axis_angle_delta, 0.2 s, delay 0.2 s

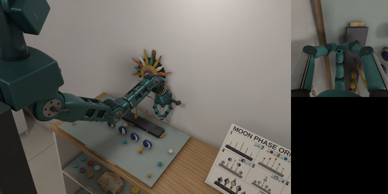R 657 -175 100, -3 -10 -99, -82 58 -3, 14, tips 0 -16 152, 12 7 151, -14 8 151. Base. Camera -302 -552 952, 72 37 -58, 50 -86 8

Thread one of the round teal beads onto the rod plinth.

position: -3.2 4.8 5.9; rotation: 0.02 0.03 -1.00 16.4; gripper: 0.1; thumb: 0.0 1.2 -0.6; index: -1.3 -0.9 -0.8; middle: 1.3 -0.8 -0.7
base: 0.0 0.0 0.0
